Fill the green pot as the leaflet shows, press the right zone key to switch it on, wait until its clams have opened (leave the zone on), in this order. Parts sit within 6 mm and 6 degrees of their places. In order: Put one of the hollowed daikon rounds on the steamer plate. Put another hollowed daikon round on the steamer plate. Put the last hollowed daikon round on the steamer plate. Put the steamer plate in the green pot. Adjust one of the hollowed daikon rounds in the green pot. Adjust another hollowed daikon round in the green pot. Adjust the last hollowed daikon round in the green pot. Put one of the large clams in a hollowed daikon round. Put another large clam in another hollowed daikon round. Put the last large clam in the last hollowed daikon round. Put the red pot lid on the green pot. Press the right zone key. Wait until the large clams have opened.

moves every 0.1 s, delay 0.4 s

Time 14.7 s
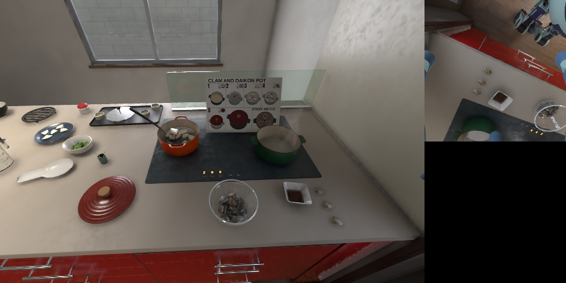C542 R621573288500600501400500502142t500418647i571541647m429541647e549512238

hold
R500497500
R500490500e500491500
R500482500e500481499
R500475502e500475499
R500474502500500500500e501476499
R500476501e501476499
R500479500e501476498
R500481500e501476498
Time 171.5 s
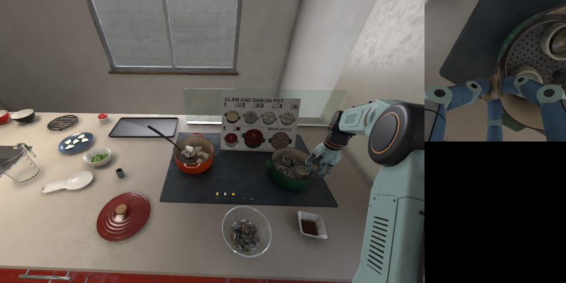C542 R611649372500600499491501600017t500484646i515507646m486507645e580547302

R501500500501500500500
hold
R500502500
R499509501
R499517501
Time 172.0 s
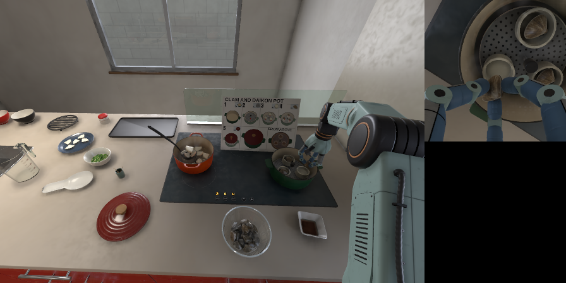C542 R609649384500600500486500599017t500484646i515507646m486507645e579555308

R500524501
R500526501t500506497i497497499m502496499
R500523501
R500515500
R500508500
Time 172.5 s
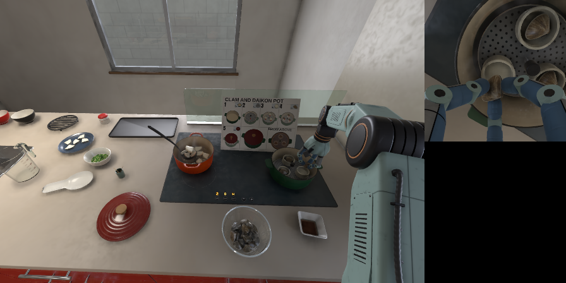C542 R609653384500600500486500599017t500484646i515507646m486507645e580557309

Rt500504499i498498499m502498499
R500500502t500501500i499499500m501499500
R500499504t500499500i501501500m499501500
R500498505t500497500i503502500m497502500
R500495504t500495500i504502500m496502500
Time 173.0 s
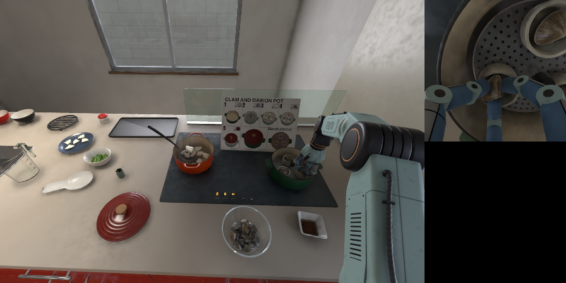C542 R609663384500600500486500599016t500484645i515508646m485507646e581562312

R500490502i504502500m496502500
R500485501t500496500i503502500m497502500
R500478500i502502500m498502500
R500474500t500498500
R500477500
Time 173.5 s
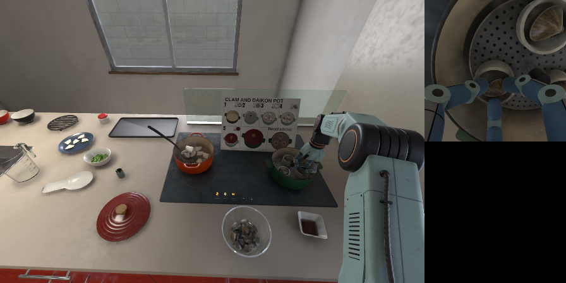C542 R609662386500600500486500599022t500481646i517509646m483509646e581563312

R500483500
R500491500
hold
hold
hold
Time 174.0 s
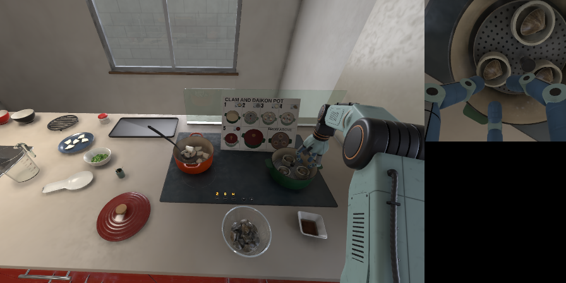C542 R609651386500600500486500599030t500477646i520511646m480511646e580558310

R491500498t500487500i511507500m489507500
R480500495500501500500
R467500492500502500500
R456500489500503500500t500496500
R449500488500503500500
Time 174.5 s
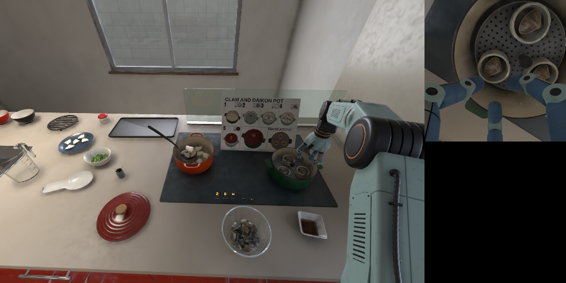C542 R608648386500600500486500599031t500476646i521512646m480511646e579557309

R448500487499503500500
R447500487499503500500
R446499487500503500500
R446499487500503501500
R446500487500503501500
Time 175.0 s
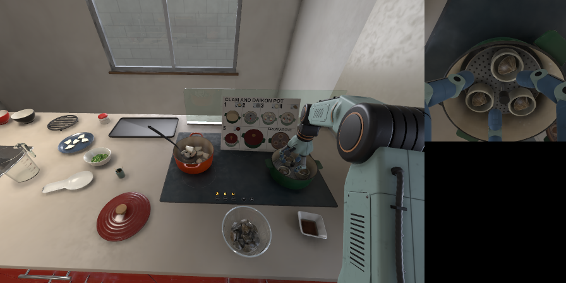C542 R587649381500600500491500600056t500464646i531518646m469518646e570548306

R446500487500503501500
R446500487
R446500487499503500500
R447500487499503500500
R447501487500503501500
